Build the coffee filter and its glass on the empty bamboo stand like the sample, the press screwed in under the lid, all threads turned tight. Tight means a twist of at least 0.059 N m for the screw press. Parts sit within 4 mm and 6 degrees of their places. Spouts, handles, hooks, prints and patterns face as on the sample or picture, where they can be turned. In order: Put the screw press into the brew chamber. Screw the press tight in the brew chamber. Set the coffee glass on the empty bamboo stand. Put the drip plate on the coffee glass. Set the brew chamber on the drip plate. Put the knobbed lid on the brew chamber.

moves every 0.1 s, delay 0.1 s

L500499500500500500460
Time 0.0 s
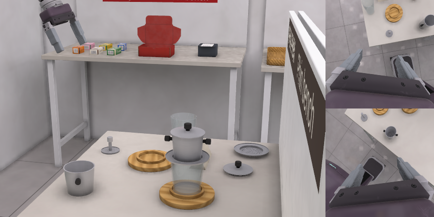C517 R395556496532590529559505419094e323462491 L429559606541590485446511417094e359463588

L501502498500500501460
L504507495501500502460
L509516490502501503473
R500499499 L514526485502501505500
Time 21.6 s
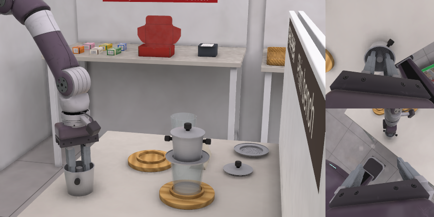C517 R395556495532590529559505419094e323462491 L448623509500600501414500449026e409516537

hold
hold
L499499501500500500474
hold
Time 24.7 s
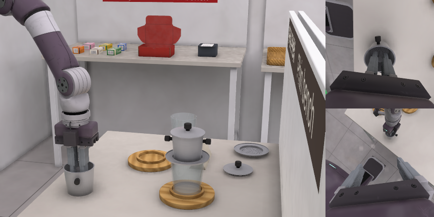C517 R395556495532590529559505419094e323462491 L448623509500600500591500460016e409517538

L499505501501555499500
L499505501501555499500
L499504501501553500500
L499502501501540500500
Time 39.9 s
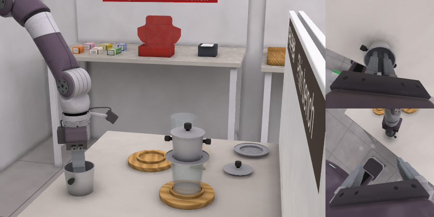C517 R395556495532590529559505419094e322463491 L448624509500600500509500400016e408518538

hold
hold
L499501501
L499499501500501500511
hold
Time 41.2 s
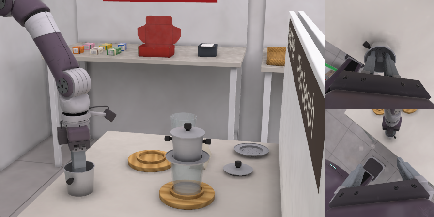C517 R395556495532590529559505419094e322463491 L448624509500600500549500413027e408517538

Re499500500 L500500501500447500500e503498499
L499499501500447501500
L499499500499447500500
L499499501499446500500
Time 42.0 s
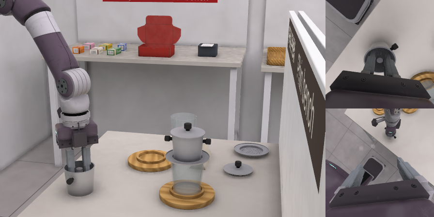C517 R395556495532590529559505419094e322463491 L448624509500600500584500554027e409516538

L500499501499447500500
L499500501499447501500
L499499501499446501500
L499499501500446500500
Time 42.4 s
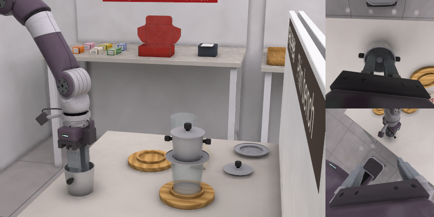C517 R395556495532590529559505419094e322463491 L448624509500600500518500598027e409517538

L499499501500447500500
L499500501499447500500
L499499501499446500500
L499499501500447500500
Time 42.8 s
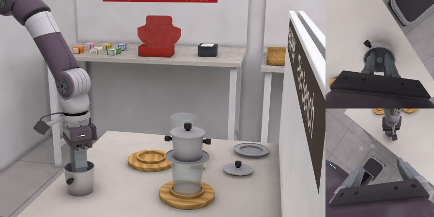C517 R395556495532590529559505419094e322463491 L448624509500600500441500580027e409516538

L499499500500449500500
L499499500499461500500
L500499501499476500500
L500499501500489500500
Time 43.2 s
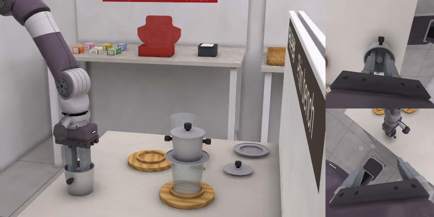C517 R395556495532590529559505419094e322463491 L448624509500600500406500534027e409517538

hold
L499499501500500500500
hold
L499498501
L499493500
L499486501
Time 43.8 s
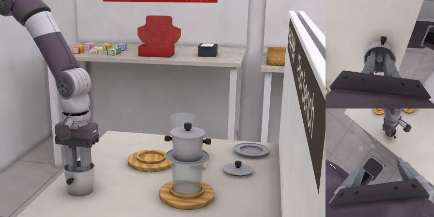C517 R395556495532590529559505419094e322463491 L448624509500600500405500531027e408516538

L499478505499498499500
L500474511498496499500
L500480521496491499500
L500489531494486498540
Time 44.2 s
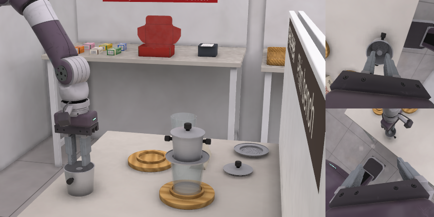C517 R395556495532590529559505419094e322463491 L448614512501600498404502526027e407506543

L500494537493484497540
L501495538493484497540
L501495538493484497528
L500495537493484497500
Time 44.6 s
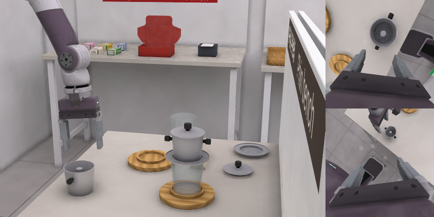C517 R395556495532590529559505419094e322463491 L449612528507599488400508502090e407498555

L500495538493484498500
L501495538493484498500
L501495538493484497500
L500495538493484497500
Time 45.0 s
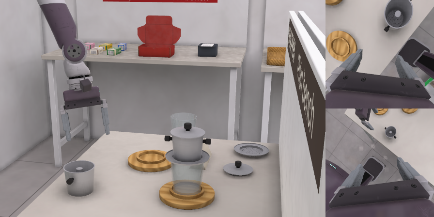C517 R395556495532590529559505419094e322463491 L450610544515597479403510476094e405495568

L500495538494484497500
L500495538494484497500
L501495537493484497500
L501494537493484498500
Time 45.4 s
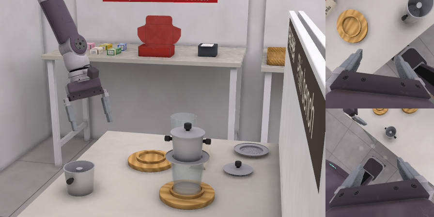C517 R395556495532590529559505419094e322463491 L450608561526593474413511452094e399495580

L501494538493484498500
L501495538493483497500
L501495537493483497500
L501495537493484497500
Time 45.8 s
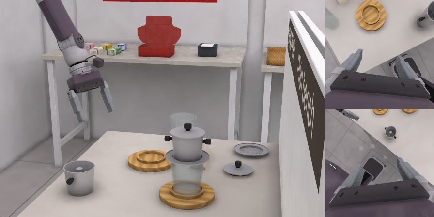C517 R395556495532590529559505419094e322463491 L451606578536588471428507431094e393496590

L501495537494485497500
L501495536494485497500
L501496527495488498500
L501497517497492499500
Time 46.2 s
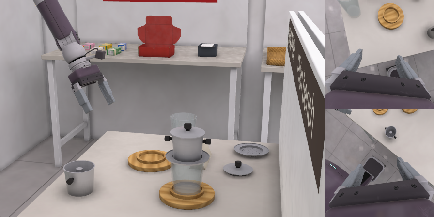C517 R395556496532590529559505419094e322463491 L452604593547584471446501416094e390497598

L500498508
hold
hold
hold
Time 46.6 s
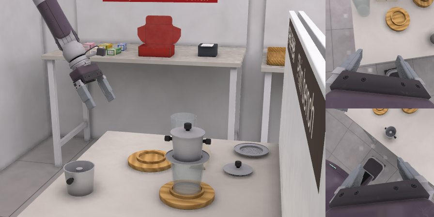C517 R395556495532590529559505419094e322463491 L453603597548583472450500413094e390497599

hold
hold
L499499498
hold
hold
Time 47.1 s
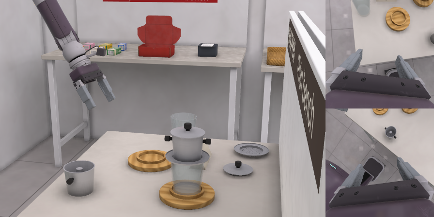C517 R395556496532590529559505419094e322463491 L453603596548583472450500413094e389497599

hold
B503501500
B512502500
B526504500
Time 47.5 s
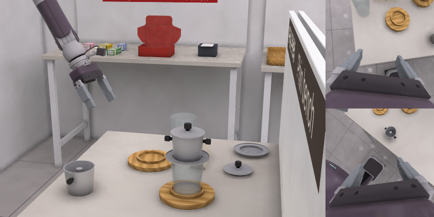C517 R396556496532590529559504419094e324463491 L454603596549583472450500413094e392497599

B539507500
B548509499
B555510499
B559510500
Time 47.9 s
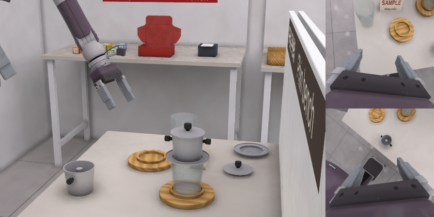C517 R418556495532590529559505419094e345463491 L476603596548583472450500413094e412497598

L499499500 B559510500
B556510499
B550509499
B541508500
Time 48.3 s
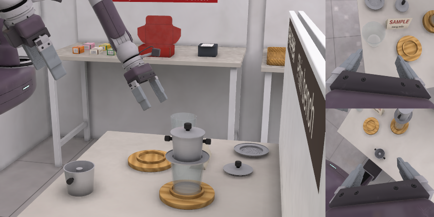C517 R444556495532591528559505419094e370463490 L501604595548583472450500413094e437497598

B530506500
B516503500
hold
hold
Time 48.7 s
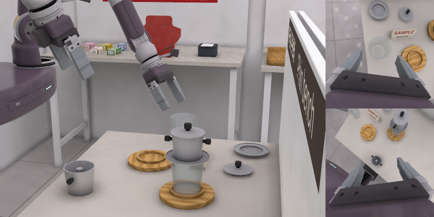C517 R452556495532591528559505419094e378463491 L510604596548583472450500413094e446497598

hold
hold
hold
hold
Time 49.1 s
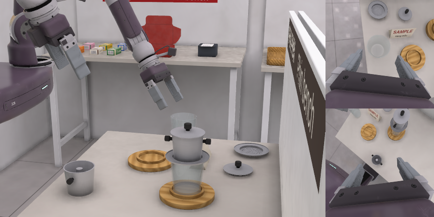C517 R451556495532590528559505419094e378463490 L509603595548583472450500413094e446497598

hold
hold
L499504499
L501511499
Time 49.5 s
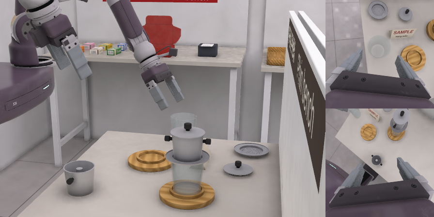C517 R451556495532590528559505419094e378463490 L509604595548583472450500413094e446498598

L504521499
L507528498
L509530496
L511525494
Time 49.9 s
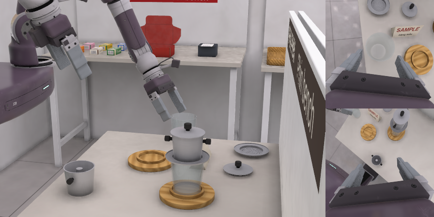C517 R451556495532590528559505419094e378463490 L512616594548583472450500414094e451508599

L513519492
L514515491
L512510492
L509506494
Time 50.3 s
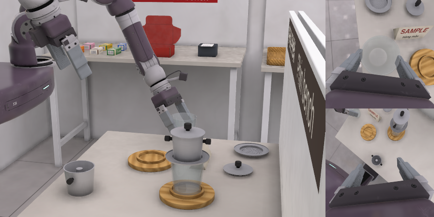C517 R451556495532590528559505419094e378463490 L518623591548583472450500414094e457515597

L505502497
L501499499
hold
hold
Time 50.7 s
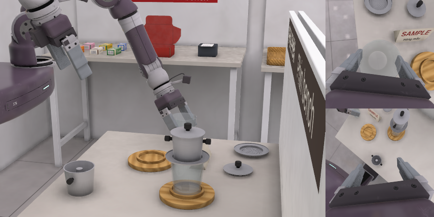C517 R451556495532590528559505419094e378463490 L519624590548583472450500413094e457516597

L499499500500500500460
L500499500500500500460
L500499499500500500460
L499499499500500500490
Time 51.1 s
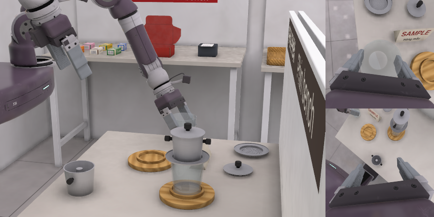C517 R451556495532590528559505419094e378463490 L520624590548583472450500413086e458516597

L499498500500500499490
L499492500500500499490
L498484498
L495472492500501500500
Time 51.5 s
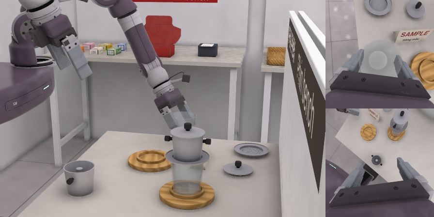C517 R452556495532590528559505419094e378463490 L519621590549583472450500413086e456514596

L489463484500504500500
L483462474500506500500
L478465466500507500500
L474475460500507501500
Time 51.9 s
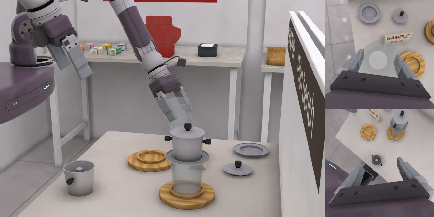C517 R451556495532590528559505419094e378463490 L513606580547583469444501417086e448499590

L472487456499507501500
L471497454499507500500
L471505455499507500500
L473515459499507500500e493508483
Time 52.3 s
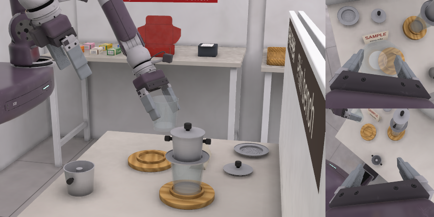C517 R451556495532590528559505419094e378463490 L501604560543583465436500423086e439497581

L477520467499507500500e502511486
Re499501500 L484519477500505501500e504512490
L491513487500503501500e505508493
L495506494e505503497
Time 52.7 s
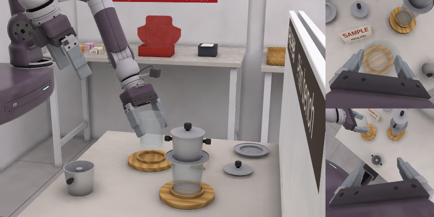C517 R451556495532590528559505419094e378463490 L494611550540583462431500428086e441501576

Le502501499
hold
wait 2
L500501501
L501504502
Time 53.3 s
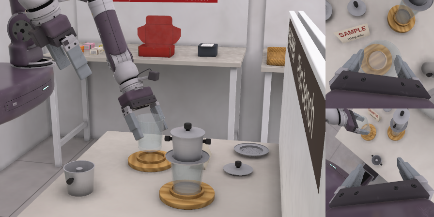C517 R451556495532590528559505419094e378463490 L493612549540583461431500428086e441501576

L501506502
L501505501
L501505501
L499506500
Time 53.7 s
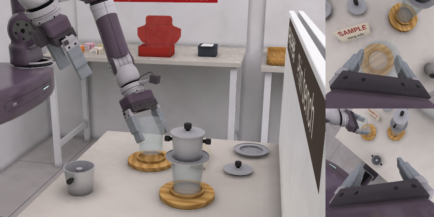C517 R451556495532590528559505419094e378463490 L494615550540583461431500428086e443504576

L499508500e505507499
L499509500e508507499
L500508500
L499506500
